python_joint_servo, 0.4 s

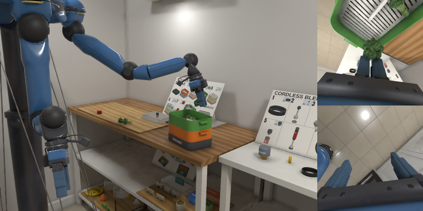R joints 57 -7 118 0 -92 105, 288 -536 84, 19 -29 -94, 27 -90 33, 94. L joints -8 50 57 5 -89 -16, 758 96 218, 30 -14 -94, 42 91 0, 10. Torso joints 790. Base. Camera 629 -1308 530, -6 97 -22, 100 7 0
right.servo_j([0.999, -0.114, 2.067, 0.007, -1.599, 1.835])
right.gripper.move(0.094)
left.servo_j([-0.145, 0.880, 0.989, 0.093, -1.546, -0.278])
left.gripper.move(0.010)
torso.move(0.790)
base.move(0.000, 0.000, 0.000)

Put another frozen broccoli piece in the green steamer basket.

right.servo_j([1.000, -0.114, 2.066, 0.008, -1.599, 1.833])
left.servo_j([-0.149, 0.882, 0.873, 0.104, -1.424, -0.303])
left.gripper.move(0.000)
